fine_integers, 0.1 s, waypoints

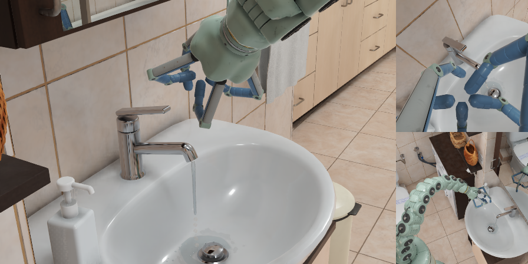R 214 -661 1063, -37 -71 -60, 4 63 -77, 9, tips 0 0 191, 15 -5 133, 9 13 133, -9 13 133, -15 -5 133. Camera 866 -159 1364, -73 -54 -42, -59 81 -3
21395,-66063,106289,-2820,-25408,11877,855,0,34,19112,1519,-494,13279,914,1258,13331,-913,1257,13332,-1520,-494,13278

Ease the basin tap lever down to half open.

done
